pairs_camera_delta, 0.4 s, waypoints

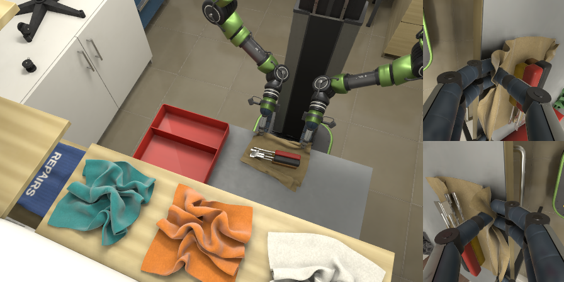R 211 -40 1324, -11 86 51, 38 -43 82, 0, tips 0 -7 146, 12 5 147, -12 5 148. L 372 13 1282, -17 84 51, -34 44 -83, 0, tips 0 7 147, 12 -6 148, -12 -3 148. Base. Camera 1183, -8 -48 -88

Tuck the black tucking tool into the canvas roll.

R: position x=-23 y=+14 z=-71 rotation rx=+25.0 ry=+7.5 rz=-7.7 thumb thumb_x=+0 thumb_y=+11 thumb_z=-5 index index_x=+0 index_y=-10 index_z=-4 middle middle_x=+0 middle_y=-10 middle_z=-4 | L: position x=-22 y=+13 z=-70 rotation rx=+24.9 ry=+8.2 rz=-5.8 grip=+1 thumb thumb_x=+0 thumb_y=-12 thumb_z=-6 index index_x=+0 index_y=+11 index_z=-5 middle middle_x=+0 middle_y=+10 middle_z=-4 | base forward=+0 left=+0 turn_left=+0.0
